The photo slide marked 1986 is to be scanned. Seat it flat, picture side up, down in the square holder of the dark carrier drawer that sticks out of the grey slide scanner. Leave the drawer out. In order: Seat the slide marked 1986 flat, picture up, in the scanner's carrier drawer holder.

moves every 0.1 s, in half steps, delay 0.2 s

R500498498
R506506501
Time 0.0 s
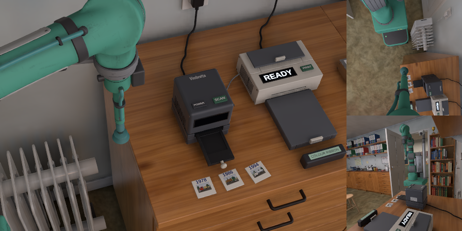C554 R484707384500600500468500595040e405645331

R517516504
R533536511
R552554515
R564564518
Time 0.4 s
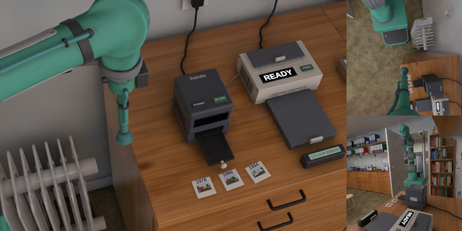C554 R486710385500600500468500595040e406646332

R568568519
R570570519
R570570519
R572568519
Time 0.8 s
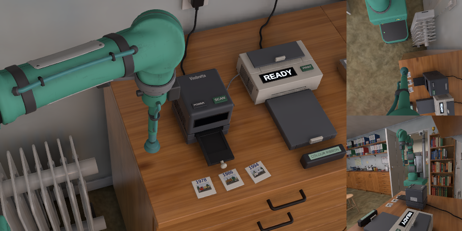C554 R500724390499600500468500595040e417648339

R570568521
R570568521
R570566521
R570568521
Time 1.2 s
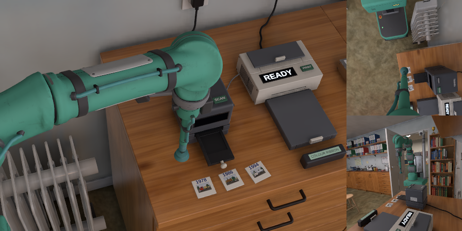C554 R517740395499600499468500595040e432654346

R569568523
R567570524
R565570524
R563572524
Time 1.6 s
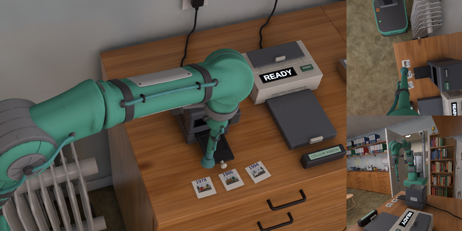C554 R532756400499600499468500595040e448664354

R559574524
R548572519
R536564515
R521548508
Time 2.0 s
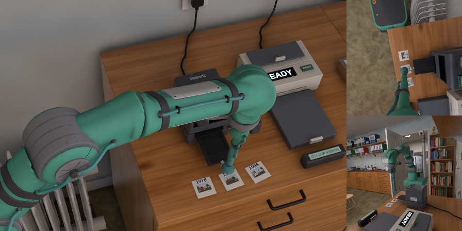C554 R546773406499600499468500595040e462678361

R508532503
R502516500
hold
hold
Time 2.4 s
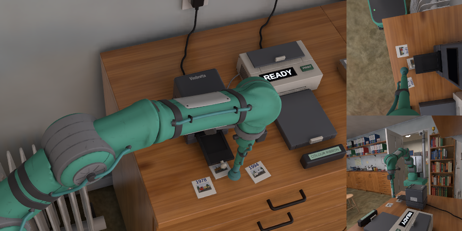C554 R550784408500600500468500595040e468686363

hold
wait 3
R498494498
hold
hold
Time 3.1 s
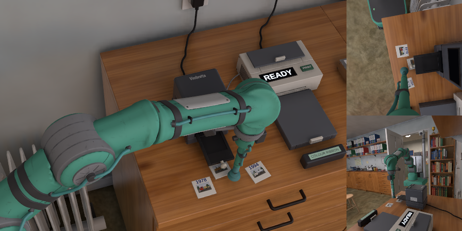C554 R550784408500600500468500595040e467686363

hold
R489500507
R478506518
R472512525
R472518525500500500460
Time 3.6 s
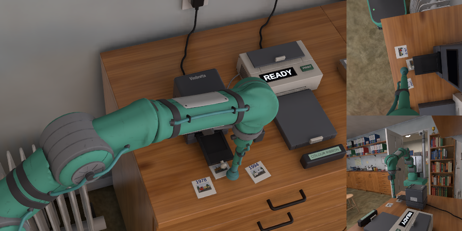C554 R549784409500600500468500595040e467685364

R476522520
R483524514
R491518507
R496510502
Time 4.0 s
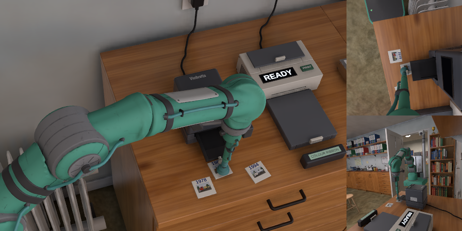C554 R544789414500600500468500595040e465684366

R498504500
hold
hold
hold
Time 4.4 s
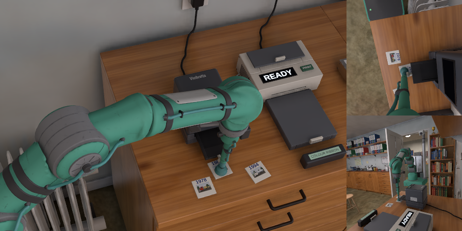C554 R543791415500600500468500595000e465685367

R500484498
R498464498
R496436502500504500500
R495422511500508500500
R489428529500510500500
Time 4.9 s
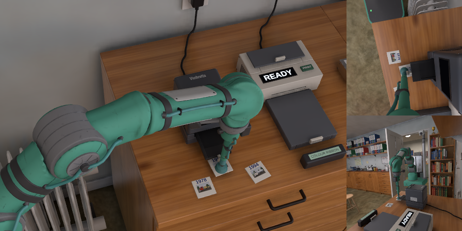C554 R543786415500600500468500595000e464684367

R482450544500510500500
R481480548500508500500
R487498529
hold
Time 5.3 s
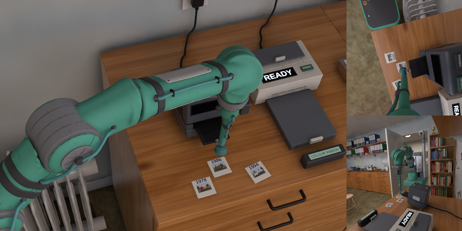C554 R541774422500600500475500597000e461682368

hold
R500502496500500500540
R499508494
R499514492
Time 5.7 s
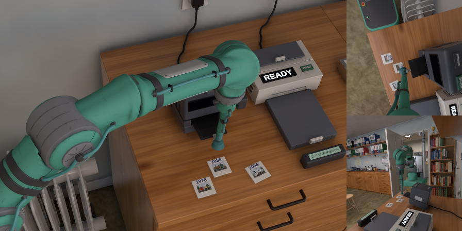C554 R540774424500600500476500597000e461683370

R501516492
R501518492
R501518492
R499516494
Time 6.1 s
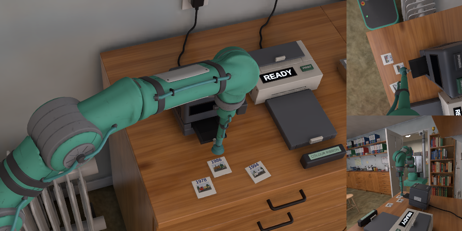C554 R540778423500600500476500597040e462683370

R499514494
R499512494
R500508496
R500506498
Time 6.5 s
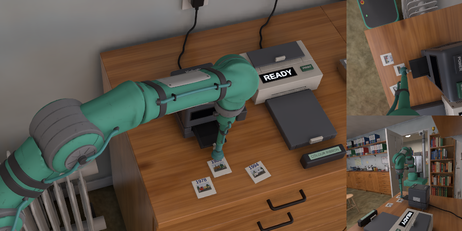C554 R540783422500600500476500597040e462684370

R500506496
R503508490
R506506481
R508504479
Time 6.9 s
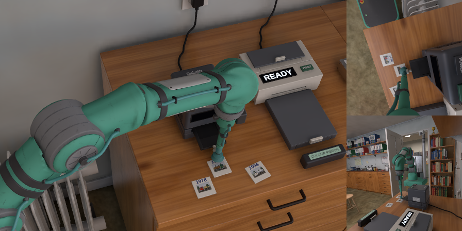C554 R541785421500600500476500597040e463685370

R508502481
R505500487
hold
hold
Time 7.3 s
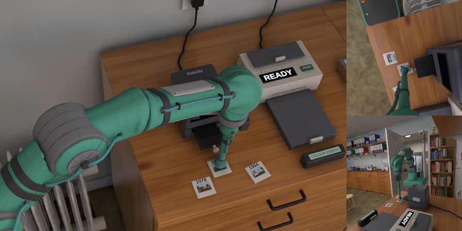C554 R543787417500600500476500597040e464685368

R498504500500500500460
R498512500
R498518500
R498516500
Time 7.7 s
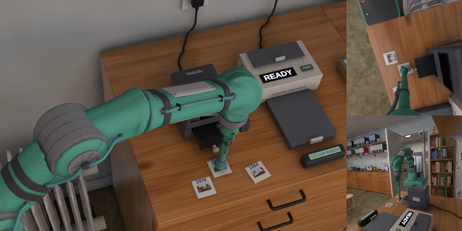C554 R543788417500600500476500597040e464685368

R498510500
R498506498
hold
hold
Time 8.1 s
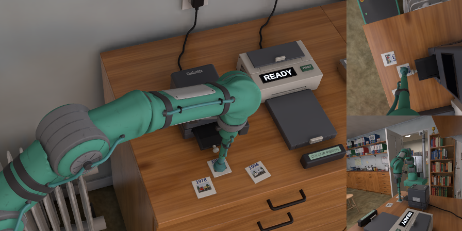C554 R543791418500600500476500597000e465686369

hold
R501494494
R505488489
R512484479
R519486468
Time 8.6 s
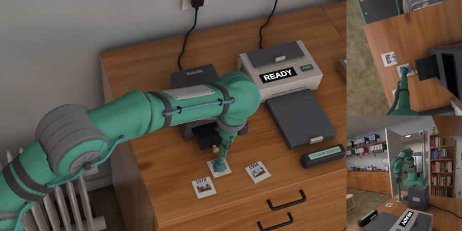C554 R543791417500600500476500597000e465686368

R521494464
R519502466
R514510475
R507510485
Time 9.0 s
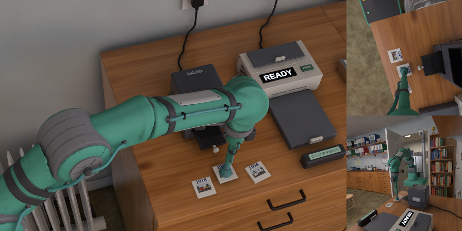C554 R546789411500600500476500597000e466686365

R503508492
R502504496500500500530
hold
hold
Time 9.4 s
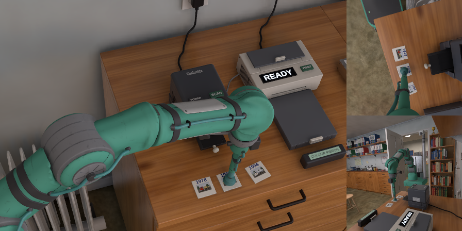C554 R548791408500600500476500597000e467686364

hold
hold
hold
R498494500
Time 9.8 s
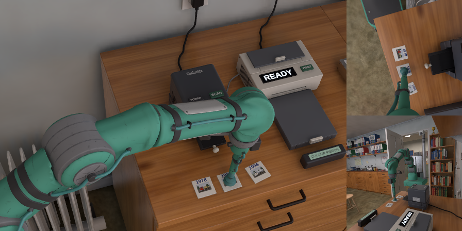C554 R549791407500600500476500597040e468687364

R496480502
R495462507
R486440525
R475426549
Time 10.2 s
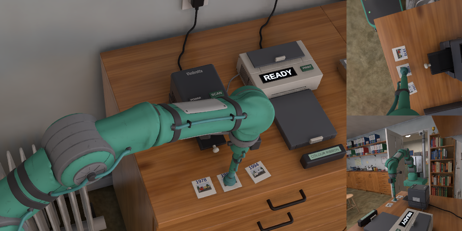C554 R548790408500600500476500597040e467686364

R464430568
R459448578
R463482574
R470510561
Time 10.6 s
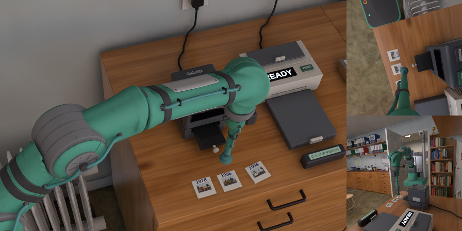C554 R544776418500600500476500597040e463683367

R481524536
R491520515502500500500
R494510503
R498500500
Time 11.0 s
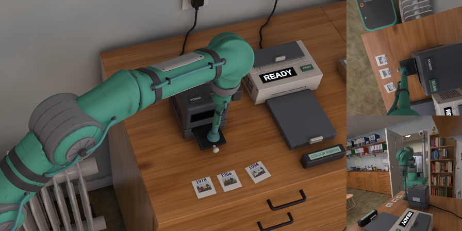C554 R537776431500600499476501597040e461686374

hold
hold
hold
hold
R500498496
